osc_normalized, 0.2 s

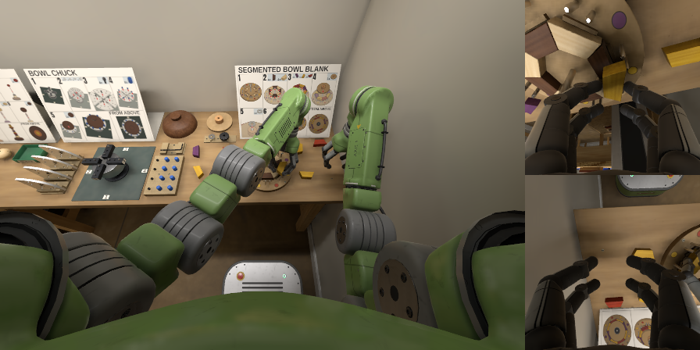R 483 -264 135, 0 0 -100, 0 100 0, 37, tips 18 -27 147, 18 27 146, -18 27 147, -18 -27 147. L 496 -71 66, -38 13 -92, -36 -93 2, 27, tips 18 21 147, 18 -22 147, -18 -20 146, -18 20 146. Base. Head 0 60. Camera 100 -2 712, 49 0 -87, 0 -100 0

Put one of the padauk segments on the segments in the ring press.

[0.078, -0.006, -0.018, -0.004, -0.026, -0.111, 0.40, 0.000, 0.000, 0.000, 0.000, 0.000, 0.000, 0.000, 0.000, 0.000, 0.000, 0.000, 0.000, 0.001, -0.001, 0.029, 0.000, 0.000, 0.000, 0.57, 0.000, 0.000, 0.000, 0.000, 0.000, 0.000, 0.000, 0.000, 0.000, 0.000, 0.000, 0.000, 0.000, 0.000, 0.000, 0.000, 0.000]
